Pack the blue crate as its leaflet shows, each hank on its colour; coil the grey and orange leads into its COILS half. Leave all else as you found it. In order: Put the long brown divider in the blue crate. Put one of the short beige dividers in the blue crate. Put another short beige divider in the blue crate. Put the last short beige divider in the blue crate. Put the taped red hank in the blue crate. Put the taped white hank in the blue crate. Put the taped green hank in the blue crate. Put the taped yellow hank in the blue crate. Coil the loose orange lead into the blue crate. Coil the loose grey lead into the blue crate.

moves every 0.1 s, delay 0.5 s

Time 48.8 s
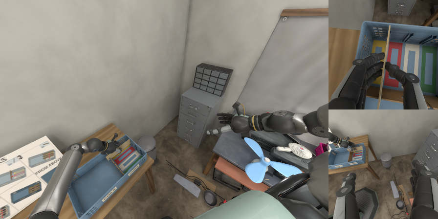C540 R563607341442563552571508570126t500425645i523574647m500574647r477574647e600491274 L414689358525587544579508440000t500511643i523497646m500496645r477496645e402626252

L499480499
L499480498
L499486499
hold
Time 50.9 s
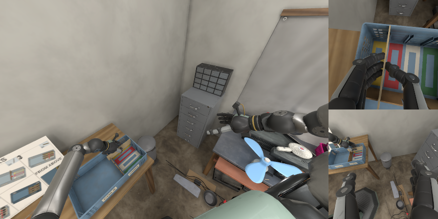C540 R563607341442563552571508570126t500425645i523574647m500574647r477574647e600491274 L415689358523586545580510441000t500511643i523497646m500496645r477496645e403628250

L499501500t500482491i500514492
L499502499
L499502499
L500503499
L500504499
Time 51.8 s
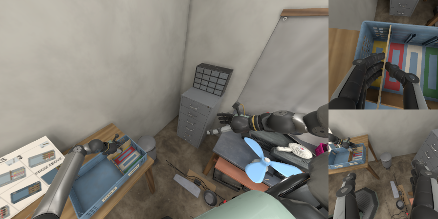C540 R563607341442563552571508570126t500425645i523574647m500574647r477574647e600491274 L415691359522586546580510441000t500511643i523497645m500496645r477496645e403628250

L500504499
L500508499
L500511499
L500512499
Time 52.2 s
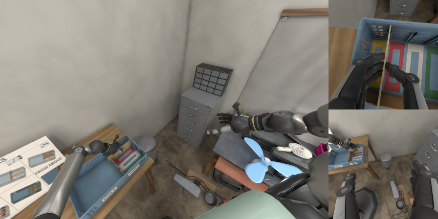C540 R563607341442563552571508570126t500425645i523574647m500574647r477574647e600491274 L415693359522586546580510441000t500511643i523497645m500496645r477496645e403628250

L500508499
L499502499
hold
hold
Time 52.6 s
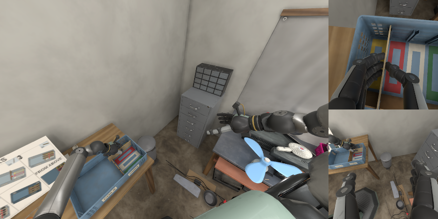C540 R563607341442563552571508570126t500425645i523574647m500574647r477574647e600491274 L415695359522586546580510441000t500511643i523497645m500496645r477496645e404628250

Lt500486494i500510495m500508496r500509496
Lt500495498i500504498m500503499r500503499
Lt500501500i500499500m500499500r500499500
hold
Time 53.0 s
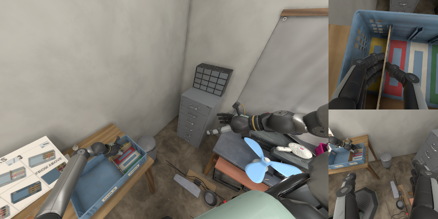C540 R563607341442563552571508570126t500425645i523574647m500574647r477574647e600491275 L415698359522586546580511441000t500511643i523497645m500496645r477496645e404628251

Lt500501500i500499500m500499500r500499500
Lm500499500r500499500
Lt500503500i500497500m500497500r500497500
Lt500503500i500497500m500497500r500497500
Lt500504500
Li500495500m500495500r500495500
L500497499t500502501i500493501m500494501r500494501
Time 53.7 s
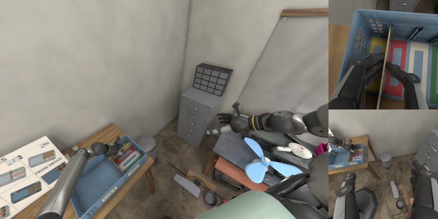C540 R563607341442563552571508570126t500425645i523574647m500574647r477574647e600491275 L415698359522586546580510441001t500513643i523495646m500495645r477494646e404628251

L500487499i500493501m500494501
L499476498r500496501
L499467498t500499501
L500461498t500499501e493494504
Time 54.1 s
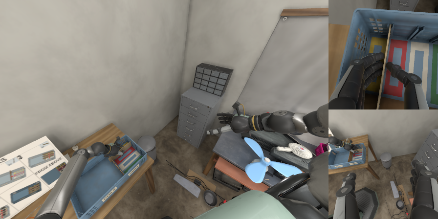C540 R563607341442563552571508570126t500425645i523574647m500574647r477574647e600491274 L415698359522586546580510441006t500516643i523493646m500492645r477491646e404628250

L499456499
L499453499500500500500m500499500
L500449499
L500449499e486481516
